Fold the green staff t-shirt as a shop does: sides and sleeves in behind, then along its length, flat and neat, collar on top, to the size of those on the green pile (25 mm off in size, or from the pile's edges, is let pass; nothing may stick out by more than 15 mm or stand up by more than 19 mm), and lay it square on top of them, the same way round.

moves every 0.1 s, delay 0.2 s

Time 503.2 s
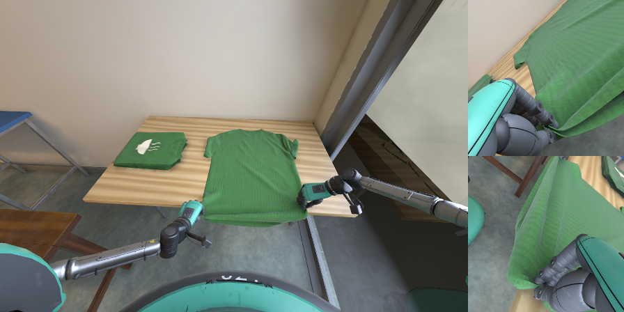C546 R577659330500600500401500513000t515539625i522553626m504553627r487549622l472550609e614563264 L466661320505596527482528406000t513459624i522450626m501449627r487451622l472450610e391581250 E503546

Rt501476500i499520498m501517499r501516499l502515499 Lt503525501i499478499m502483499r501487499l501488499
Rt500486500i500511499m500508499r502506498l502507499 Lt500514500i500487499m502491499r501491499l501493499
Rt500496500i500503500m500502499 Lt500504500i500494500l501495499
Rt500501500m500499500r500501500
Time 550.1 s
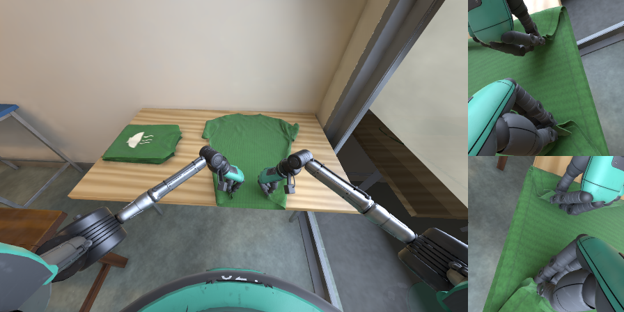C547 R536644334520598493408521534000t514545623i522553626m502550627r488547621l472549609e596585263 L498645335480598495406479474000t516458625i522448626m505450626r487453622l472451609e425591276 E503546

Rt501482501i499514500m501515499r499523502l499520501 Lt499515500i498485500m500480501r500480500l499482500
Rt500477502i498515499m501514499r500517500l500515500 Lt498519500i497483499m501483500r500485500l501483499
Rt501477502i498515499m501513499r500511499l501507499 Lt499520501i497484499m500488500r501491499l501490499
Rt500491501i499506499m500507500l502505499 Lt500508500i499494499m500497499r500495500l501495499
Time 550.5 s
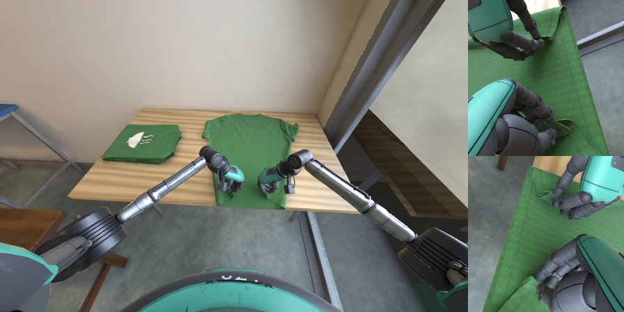C547 R536644334520598493408521534015t515533624i522563626m504563625r487566623l471567611e596585263 L498645335480598495406479474018t515468624i522437626m504434626r487436622l471434610e425591276 E503546

Rt500499500m500503500 Li500499500
Lt500499500l500499500
L501499500r500499500
R499499500
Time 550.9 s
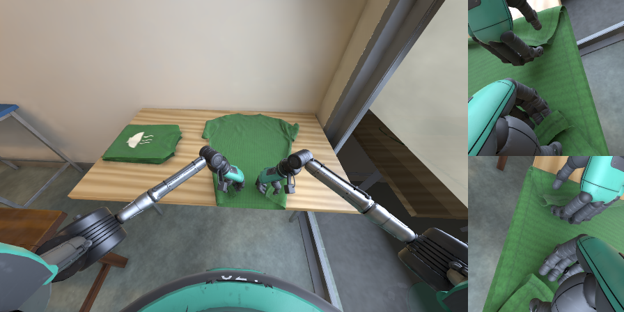C547 R536644334520598493408521534030t515524624i521570625m504569625r487569621l473571610e596585263 L498645335480598495406479474031t515476624i521431625m504431625r487431622l472429609e425591276 E503546

L501498500
R499498500
L501498500
hold
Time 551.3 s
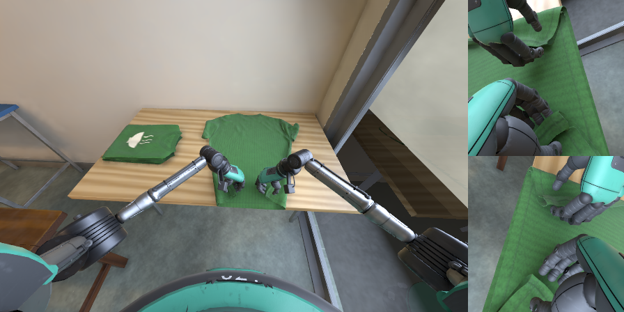C547 R536644334520598493408521534030t515524624i521569625m504569625r487569621l473572610e596585263 L499644336480598495406479474030t515476624i521431625m504431625r487431622l472429609e425591276 E503546

R500499500
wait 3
R500492500500501501500t500494500i500506500m500506500r500507500l499506500 L500492499500499499500t500506500i500494500m500493500r500493500l500493500
R500485500t500493500i500507500m500507500l499507500 L500483500t500507500i500493500
R500479500501502502500r500506500 L499477501501498498500r500494500
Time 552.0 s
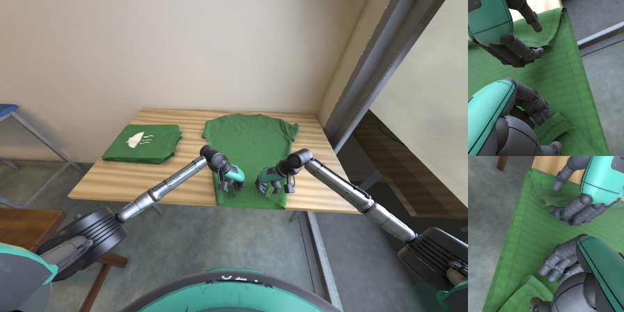C547 R536643334520598493408521534030t515524624i521570625m504569625r487569621l473572610e596585263 L499644335480598495406479474030t515476624i521431625m504431625r487431622l472428609e425591276 E503546

R501478501501502502500 L499476501501498498500
R502477502501502502500 L498476502500497498500
R503477503501503502500 L496476504500496498500
R506478506501504502500 L492478508501496497500
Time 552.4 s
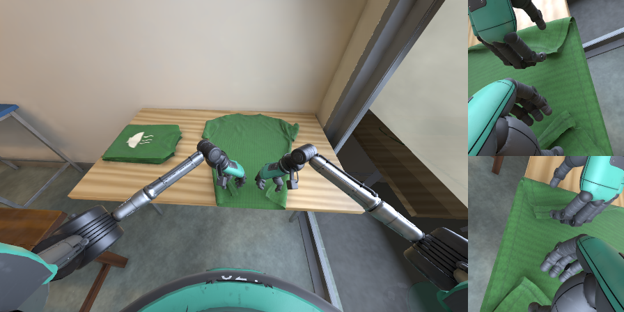C547 R536635335517598494409518537043t515518624i521576625m504576625r487576621l472578610e599583263 L499635336483598495406482471044t515482624i521424625m504424625r487424622l472422609e422590277 E503546

R509478510501505503500 L488478511501495497500
R513478514501505503500 L483478516501494497500
R518479517501506503500 L479479520501494497500
R522480522501507503500 L474480523501494497500
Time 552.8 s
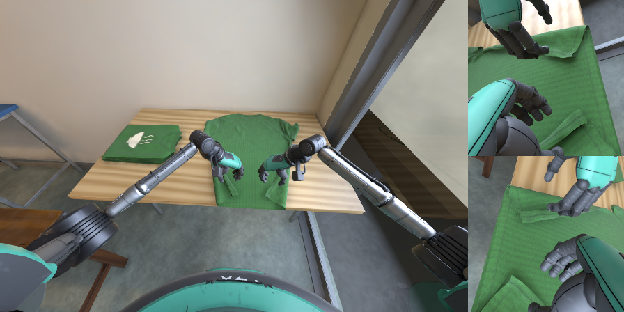C547 R538626337513599494410514542043t515518624i521576625m504576625r487576621l472579610e601581263 L495626339487599495407486465044t515483624i521424625m504424625r487424622l472422609e419588277 E503546

R524480525502507503500 L471480526501493497500
R525481527502507503500 L469481529501492497500
R526481528502507502500 L468481530502493498500
R525481528501508502500 L469481530502493498500
